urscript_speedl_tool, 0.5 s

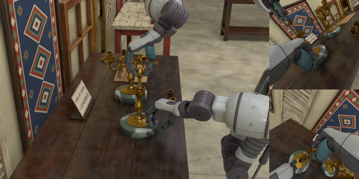R 26 481 1185, -1 100 0, -99 -1 11, 20, tips 22 37 153, 31 77 154, 6 77 154. L 98 693 1137, -32 92 22, 74 39 -55, 14, tips 21 -41 153, 30 -76 155, 6 -76 154. Camera 741, 0 43 90, 100 -1 0

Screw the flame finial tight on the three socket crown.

speedl(in_tool([-0.002, 0.000, -0.001, 0.01, 0.00, -1.37]), a=5) # right
rq_move(204) # right
set_thumb([0.001, -0.028, 0.007]) # right
set_index([0.002, 0.022, 0.006]) # right
set_middle([0.000, 0.013, 0.004]) # right
speedl(in_tool([0.000, 0.000, 0.000, 0.00, 0.00, 0.00]), a=5) # left
rq_move(227) # left
set_thumb([0.000, 0.000, 0.000]) # left
set_index([0.000, 0.000, 0.000]) # left
set_middle([0.002, 0.001, 0.000]) # left
